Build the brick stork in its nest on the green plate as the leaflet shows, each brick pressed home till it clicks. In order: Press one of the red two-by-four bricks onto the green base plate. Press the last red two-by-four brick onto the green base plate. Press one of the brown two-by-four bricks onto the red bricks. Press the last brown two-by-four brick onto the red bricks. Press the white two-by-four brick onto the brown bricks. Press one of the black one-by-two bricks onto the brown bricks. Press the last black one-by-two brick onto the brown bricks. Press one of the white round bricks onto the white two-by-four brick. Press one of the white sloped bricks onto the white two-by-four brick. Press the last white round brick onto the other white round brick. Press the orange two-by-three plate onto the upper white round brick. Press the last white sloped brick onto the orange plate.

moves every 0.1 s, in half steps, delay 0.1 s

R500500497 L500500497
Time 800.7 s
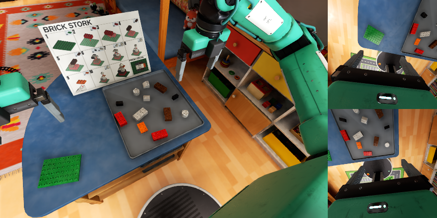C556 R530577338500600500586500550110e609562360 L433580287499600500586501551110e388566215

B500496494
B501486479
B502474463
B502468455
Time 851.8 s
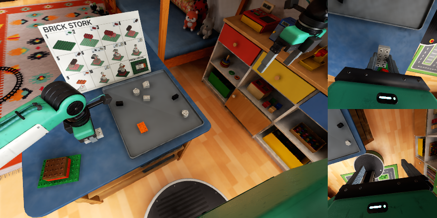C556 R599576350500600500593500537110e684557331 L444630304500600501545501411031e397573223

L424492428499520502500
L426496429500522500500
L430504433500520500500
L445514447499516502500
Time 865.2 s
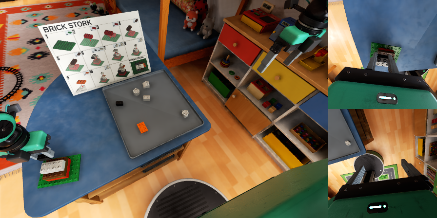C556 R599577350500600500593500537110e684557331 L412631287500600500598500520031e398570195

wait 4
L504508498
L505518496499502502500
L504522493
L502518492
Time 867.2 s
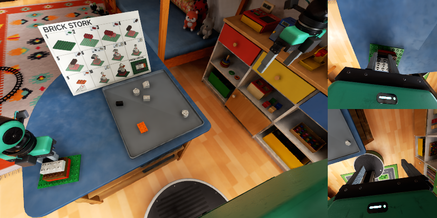C556 R599577350500600500593500537110e684557331 L413638286500600499598500519031e398572195

L503498499500500500500
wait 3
L503498499500500500515
L501498498500500500513
hold
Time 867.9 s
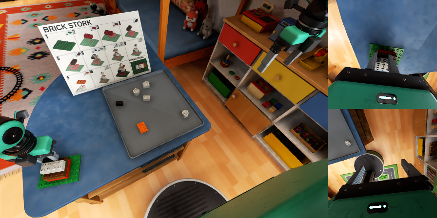C556 R599576350500600500593500537110e684557331 L413638286500600499598500519032e398572195

hold
hold
hold
L503486499502500501504
L503472502
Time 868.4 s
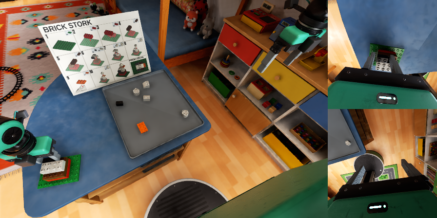C556 R599577350500600500593500537110e684557331 L412638286500600499598500519044e398572195

L512450514
L526436531500502500500
L543448558
L556470579
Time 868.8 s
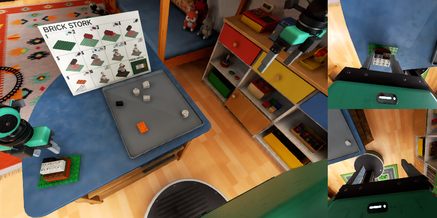C556 R599576350500600500593500537110e684557331 L416627291500600500598500519048e398571198

L563494590
L565506591e502514615
L564514589502502501500e508512609
L562518588e515514609
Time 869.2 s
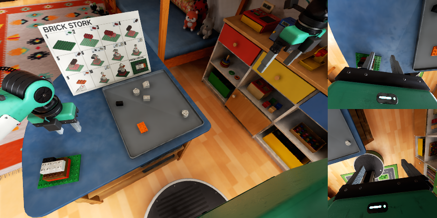C556 R599576351500600500593500537110e684556331 L429626311500600500598500518048e397573221

L564520589e523518611
L564518589e529518608
L563520586e533518601
L563522586503502499500e541520601
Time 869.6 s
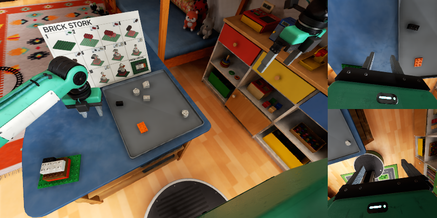C556 R599577350500600500593500537110e684556331 L442631330499600500598501518048e401576244

L561522585e545518596
L557522580e548516588
L548524568
L537526552
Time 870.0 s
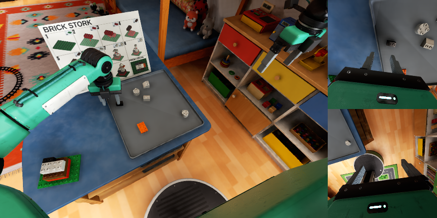C556 R599577350500600500593500537110e684556331 L455636348500600500599500517048e410579264

L521524527502502501500
L509520508
L501512498
hold
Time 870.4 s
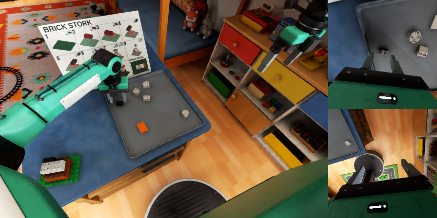C556 R599577350500600500593500537110e684556331 L458640354499600501599501516048e416582271

hold
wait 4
L504506500
L504516500498502499500
L504524500
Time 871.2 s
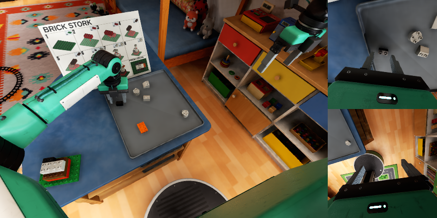C556 R599577350500600500593500537110e684556331 L458642354499600501599500516048e416583271

L502524501
L503518499
L503512499
hold
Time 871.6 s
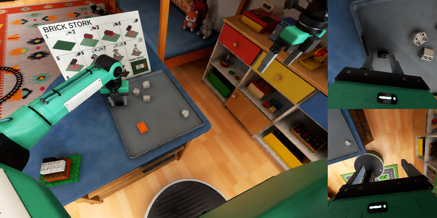C556 R599577350500600500593500537110e684556331 L458647354500600500599500515048e416585271

L501500498
hold
hold
L503498499502500501472
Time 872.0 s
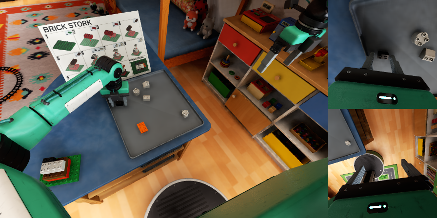C556 R599577350500600500593500537110e684556331 L458647354500600500599500515048e416586271

hold
L503498499500500500500
hold
hold
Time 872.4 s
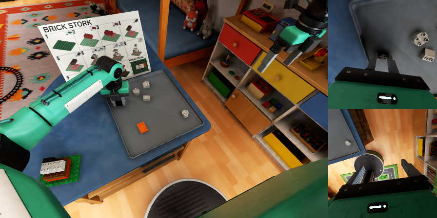C556 R599577350500600500593500537110e684556331 L458647354500600501599500515031e416586271

hold
L501486498
L500470496
L493452477500498500500
L480442456e472472465
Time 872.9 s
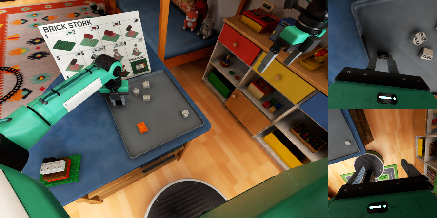C556 R599577350500600500593500537110e684556331 L458644354500600501599500515031e416584271

L467446434e460472442
L459458416e456480425
L455472406500498500500
L452478404
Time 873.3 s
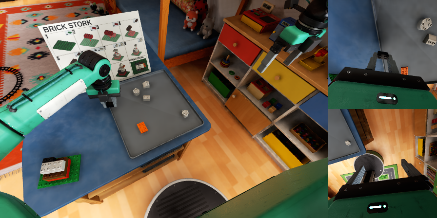C556 R599577350500600500593500537110e684557331 L451634340500600501599500516031e407579258

L453482403498498499500
L453484403
L452486404
L453486403
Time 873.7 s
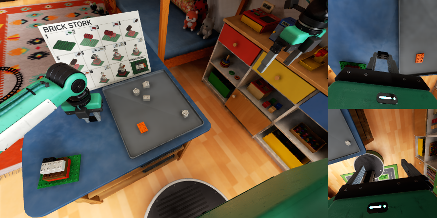C556 R599576350500600500593500537110e684557331 L441630320500600501598499517031e399576236

L451484402497498501500
L450484403
L451486402
L453488403500498500500
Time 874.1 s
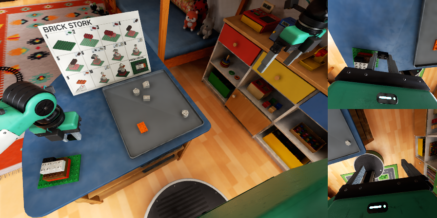C556 R599577350500600500593500537110e684557331 L430627299500600501598500518031e397573211

L454492405
L457498412
L464510428
L474520445499498502500
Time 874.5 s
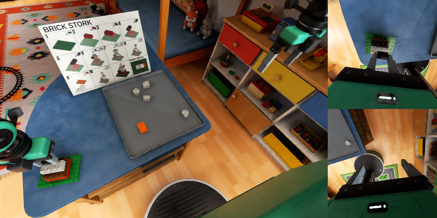C556 R599576350500600500593500537110e684557331 L419625278500600501598499519031e400569187

L488524472
L499522490
L501512498
hold
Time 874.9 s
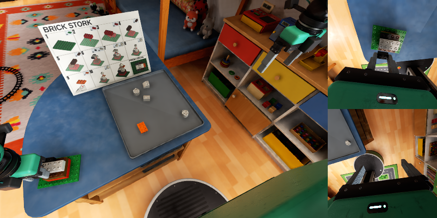C556 R599577350500600500593500537110e684557331 L416630271500600501598500520031e403567179

hold
hold
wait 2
L502510501500498500500
L502520501498498499500
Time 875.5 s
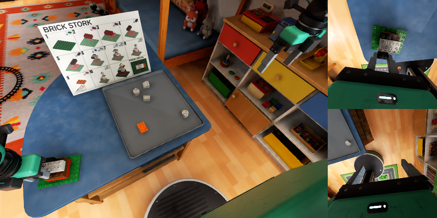C556 R599577350500600500593500537110e684557331 L416631271500600501598500520031e403567179

L502522504
L502520504
L501514503
L502508501
